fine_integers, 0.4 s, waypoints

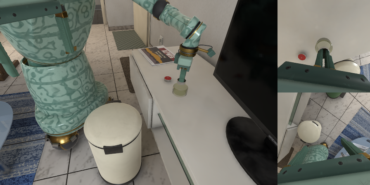R 474 -261 730, 0 1 -100, 0 -100 -1, 110. L 650 173 495, -2 -1 -100, 15 -99 1, 8. Camera 788 -399 855, -43 67 -61, 85 53 -1
47400,-26067,73011,-31334,21,61,11000,64972,17255,49515,31229,2331,-297,775

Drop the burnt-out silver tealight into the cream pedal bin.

47391,-26066,73017,-31335,16,60,11000,56854,14347,49818,30264,4679,-2944,2000
